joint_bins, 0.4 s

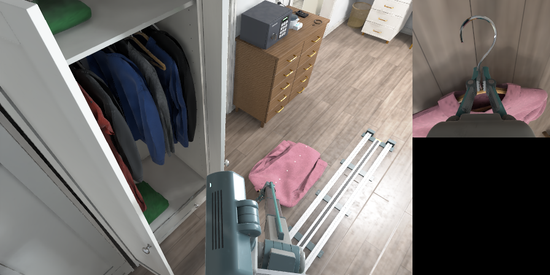R joints 6 46 286 265 16 -45 22, 784 -28 80, 5 19 -98, 62 76 18, 4. Torso joints 516. Base. Camera -304 210 2150, 63 11 -77, 13 -99 -3

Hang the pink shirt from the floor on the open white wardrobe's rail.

144 139 124 124 177 85 112 1 128 128 128 128
